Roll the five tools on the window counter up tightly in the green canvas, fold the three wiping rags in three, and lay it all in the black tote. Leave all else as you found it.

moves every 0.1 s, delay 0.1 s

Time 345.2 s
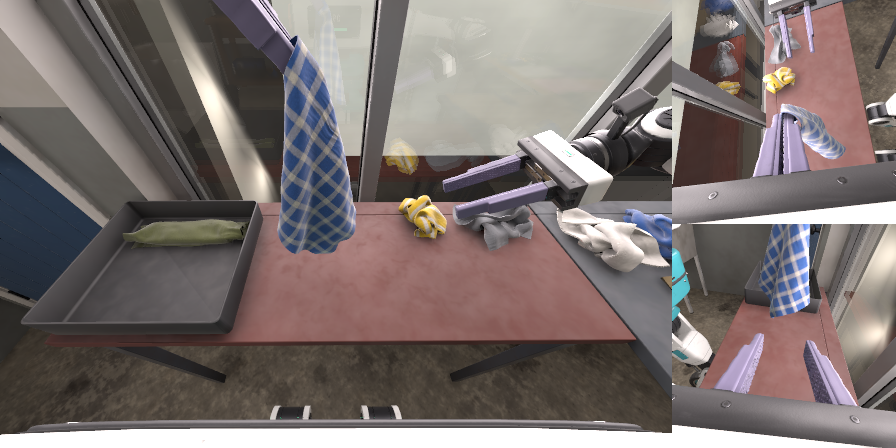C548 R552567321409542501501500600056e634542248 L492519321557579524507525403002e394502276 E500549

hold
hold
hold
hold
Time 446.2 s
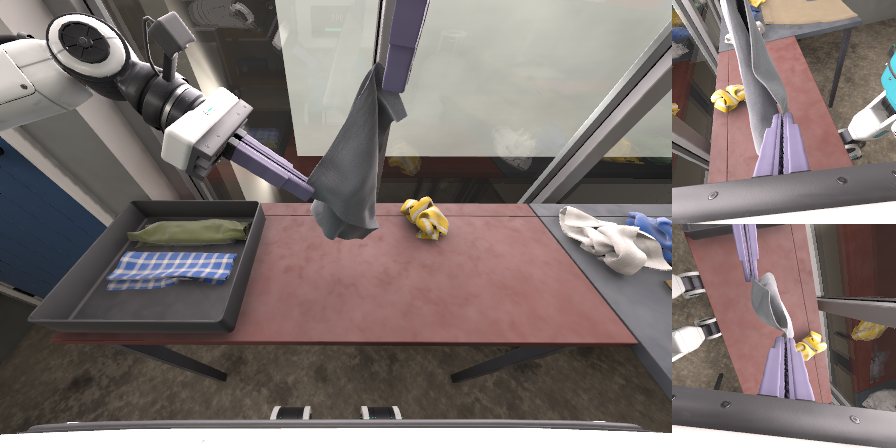C548 R518522318500598522536479591002e582480272 L491558315578562491488500401002e382527274 E500549

R503504494498494499500 L488492494501498510500
R504505493499494499500 L488491494501498511500e502481497
R504506491499493499500 L489489493500498512500e503478497
R504507489498493499500 L488488492500498512500
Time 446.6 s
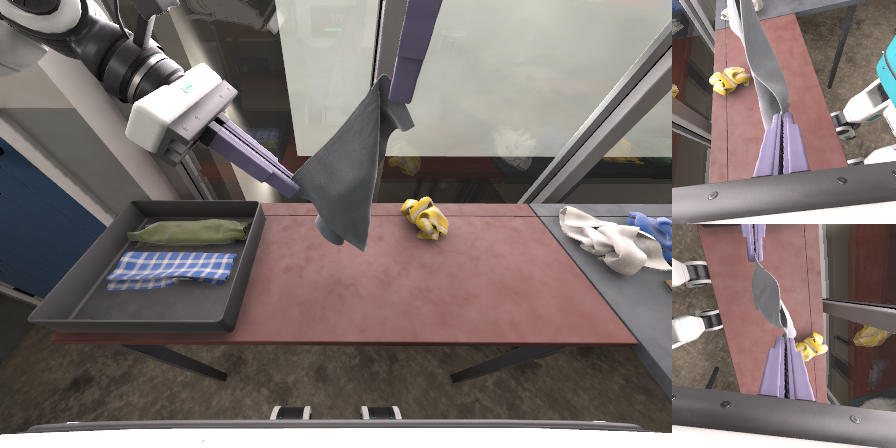C548 R520524315500598520527480594002e585481272 L486554312568574494491500400002e381521272 E500549

R504508488498493498500 L488489491501498511500
R504509488499493498500 L490490490501498511500
R504509488499494499500 L491492490500498512500
R504509487498494499500e509502497 L493495491500498512500
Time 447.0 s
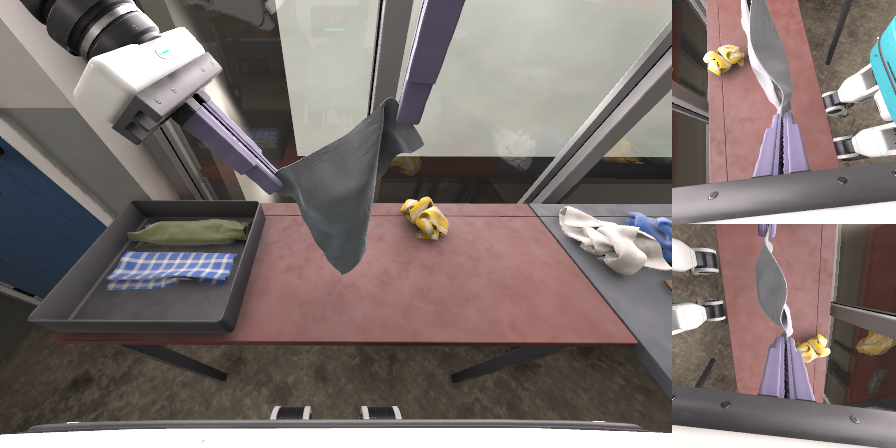C548 R521528310501598519517481597002e588482272 L481550308554584497495500400002e383513271 E500549

R504511487497494499500e507502498 L494498490500498510500
R503512487497496499500 L495500488500499509500
R502513486496497500500 L495500488500499509500
R502514485496496500500 L496500487500500509500
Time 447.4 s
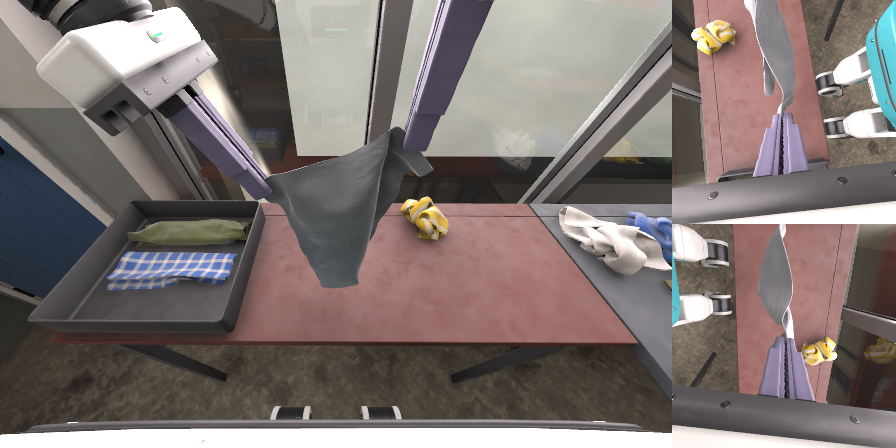C548 R523533304500599515509485598002e592484272 L478549304540592499497500400002e386507271 E500549

R502515485496496500500 L496500487500500509500
R502515486496497499500 L497500487500499509500
R501515486496497499500 L498501487500499509500
R501514487496497500500 L498501488500500509500e511485500
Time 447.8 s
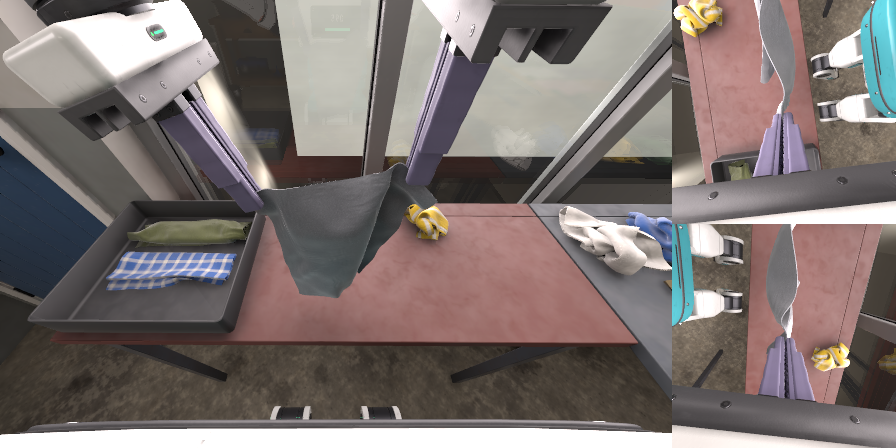C548 R524539297500600509504491599002e594486273 L477549298527596500498500400002e389502272 E500549

R501513488497498501500 L498501489499500507500
R501512488498499502500 L498502489499500505500
R500512489498499502500e507502498 L498504489500500505500
R500512489497500502500 L499505489500500505500
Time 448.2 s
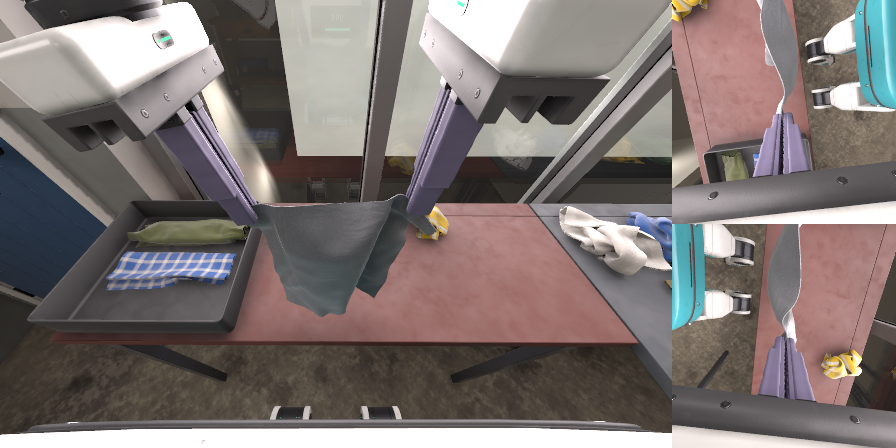C548 R524545292498600505502495600002e597489273 L475549293517599499498500400002e393497272 E500549

R501511490497500502500 L499507490500499504500
R501511491497500501500 L499509490500500504500
R500511491498500501500 L499509491500500504500
R500510491498500502500 L500508492500500504500
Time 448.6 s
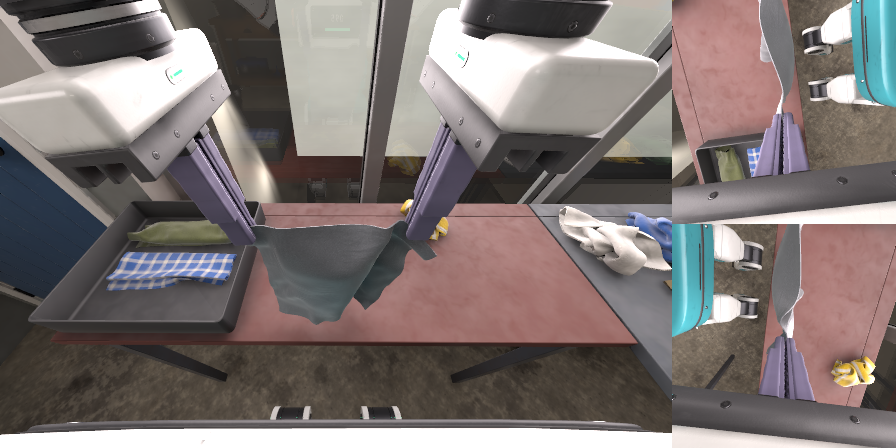C548 R524550288496600501502499600002e600491273 L475553288510599500498500400002e395495272 E500549

L500505495500500503500
R500502498 L500502498
hold
hold
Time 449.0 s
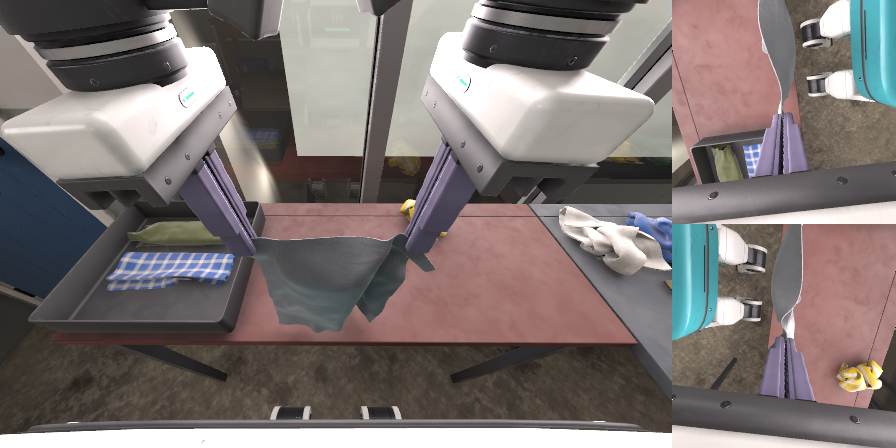C548 R524552286495600500502500600002e601492273 L475555287507600500498500400002e397494273 E500549

hold
hold
hold
hold
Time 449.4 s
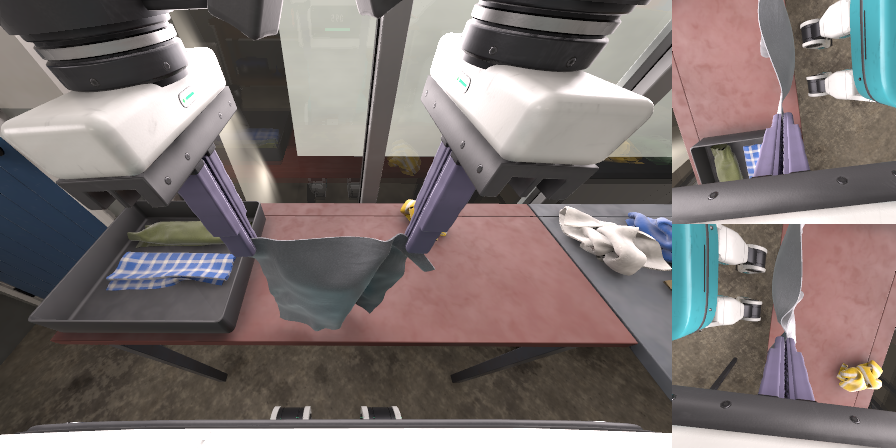C548 R524552286495600500502500600002e601492273 L475555287507600500498500400002e397494273 E500549

hold
hold
hold
hold
